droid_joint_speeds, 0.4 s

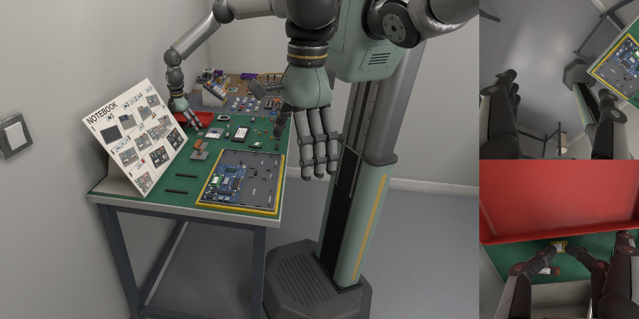R joints 78 61 -117 72 -53 4 -42, 485 -528 19, -1 -2 -100, -84 55 0, 12, tips 0 -13 145, 23 91 139, 0 17 146, -23 91 138. L joints 150 66 -138 128 -84 22 -126, 397 360 359, 0 0 -100, 1 -100 0, 126, tips 0 76 145, 23 -74 147, 0 -74 147, -23 -74 147. Torso joints 890. Base. Camera 647 771 620, -28 -81 -52, -94 33 0

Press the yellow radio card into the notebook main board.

[0.17, 0.09, -0.04, 0.15, -0.12, -0.02, 0.02, 1.00, 0.000, 0.000, 0.000, 0.000, -0.008, 0.006, 0.000, 0.000, 0.000, 0.000, -0.016, 0.010, 0.00, 0.00, 0.00, 0.00, 0.00, 0.00, 0.00, 0.00, 0.000, 0.000, 0.000, 0.000, 0.000, 0.000, 0.000, 0.000, 0.000, 0.000, 0.000, 0.000, -0.001, 0.000, 0.000, 0.000]
